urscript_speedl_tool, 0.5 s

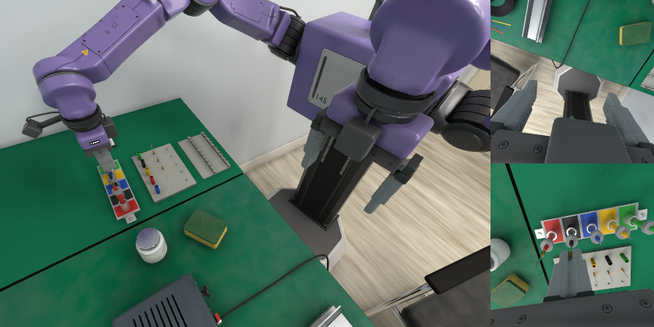R -297 456 389, 0 100 0, -57 0 82, 4. L 155 260 215, 0 100 0, -70 0 71, 94. Base. Camera 600, 6 74 67, 100 -7 0

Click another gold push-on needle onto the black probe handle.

speedl(in_tool([-0.001, -0.001, 0.021, 0.00, 0.00, 0.00]), a=5) # right
rq_move(255) # right
speedl(in_tool([0.000, 0.000, 0.000, 0.00, 0.00, 0.00]), a=5) # left
rq_move(0) # left
set_base([0.000, 0.000, 0.000])
